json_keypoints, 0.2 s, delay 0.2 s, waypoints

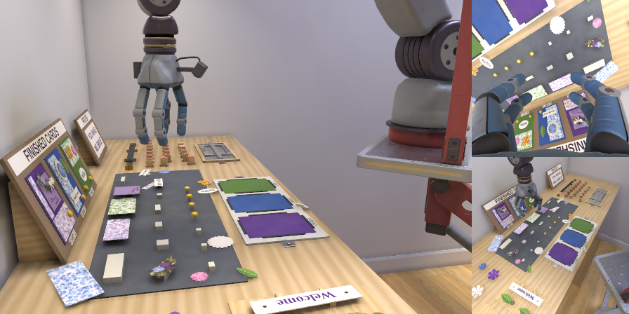R 663 427 203, 1 0 -100, -29 96 -1, 72, tips 18 -47 147, 18 40 147, -18 40 147, -18 -40 147. Base. Camera 142 1018 351, 50 -83 -24, -86 -52 0
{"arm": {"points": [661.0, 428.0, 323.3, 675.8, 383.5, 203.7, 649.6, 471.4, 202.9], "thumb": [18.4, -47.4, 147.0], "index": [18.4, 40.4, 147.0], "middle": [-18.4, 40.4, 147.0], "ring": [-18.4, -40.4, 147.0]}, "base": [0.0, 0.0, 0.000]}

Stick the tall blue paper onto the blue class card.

{"arm": {"points": [654.0, 539.3, 293.3, 656.3, 504.0, 173.4, 651.6, 573.8, 173.2], "thumb": [18.4, -33.3, 147.0], "index": [18.4, 31.1, 147.0], "middle": [-18.4, 31.1, 147.0], "ring": [-18.4, -31.2, 147.0]}, "base": [-0.2, 0.4, 0.000]}
